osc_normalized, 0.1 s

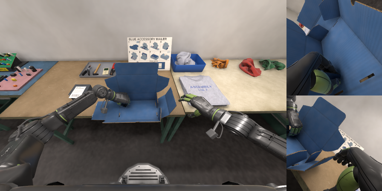R 412 -232 138, 45 26 -85, 73 44 52, 80, tips 15 -1 124, 21 94 125, 4 94 125, -13 95 122, -27 92 108. L 517 128 18, 27 2 -96, -11 99 -1, 0, tips 16 -37 124, 20 -51 124, 5 -46 123, -12 -48 120, -28 -50 108. Base. Head 0 48. Camera 98 -1 584, 67 0 -74, 0 -100 0

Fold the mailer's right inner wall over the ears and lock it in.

[-0.033, 0.018, -0.070, 0.016, -0.026, -0.108, -0.66, 0.000, 0.000, 0.000, 0.000, 0.000, 0.000, 0.000, 0.000, 0.000, 0.000, 0.000, 0.000, 0.000, 0.000, 0.000, 0.000, 0.000, 0.000, 0.000, 0.000, 0.000, 1.00, 0.000, 0.000, 0.000, 0.000, 0.000, 0.000, 0.000, 0.000, 0.000, 0.000, 0.000, 0.000, 0.000, 0.000, 0.000, 0.000, 0.000, 0.000, 0.000, 0.000]
